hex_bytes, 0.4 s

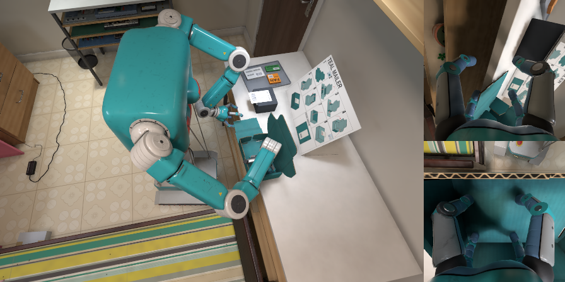R 228 999 373, 0 100 0, 55 0 83, 92, tips 0 -53 123, 53 0 123, 0 53 123, -53 0 123. L 118 999 667, 83 54 15, 9 -40 91, 82, tips 0 48 123, 48 0 123, 0 -48 123, -48 0 123. Base. Camera 1014, -1 89 46, 100 1 0

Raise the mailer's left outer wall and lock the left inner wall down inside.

80080080080080080046480080080080E8008098008008008008008005828296EA97186264C569800800800800800800800800800800800800800800800
